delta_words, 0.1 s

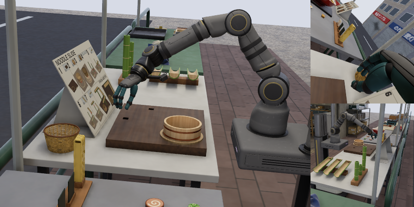R -78 448 1279, -18 95 -26, -62 -31 -72, 22, tips 13 22 104, 18 57 106, 3 57 105. Base. Camera 582, 2 32 95, 100 -6 0

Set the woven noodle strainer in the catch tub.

R left 67 down 4 near 25 tipaway 2 cw 19 tipright 1t500499500i500500500m500500500 B500500500
